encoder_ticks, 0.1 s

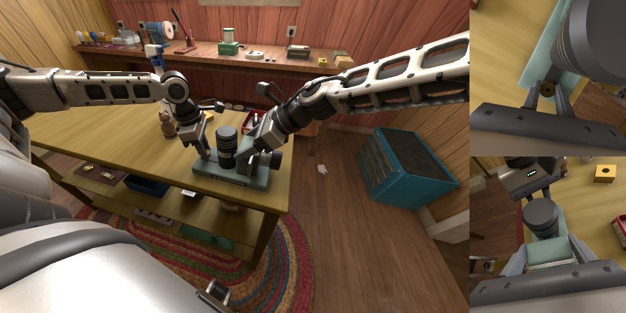R joints 119 -2 -130 84 0 31 -74, 417 164 1011, -11 67 -73, 99 16 0, 79. L joints 103 74 -108 116 95 -72 -24, 396 287 951, 9 -19 -98, -90 -43 0, 28. Torso joints 420. Base. Head 27 45. Camera 112 37 1296, 63 32 -71, 45 -89 0
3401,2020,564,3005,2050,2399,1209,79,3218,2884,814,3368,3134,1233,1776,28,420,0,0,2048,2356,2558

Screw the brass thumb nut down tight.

3400,2020,564,3004,2050,2400,1208,69,3220,2851,806,3309,3203,1199,1437,26,420,0,0,2048,2355,2557
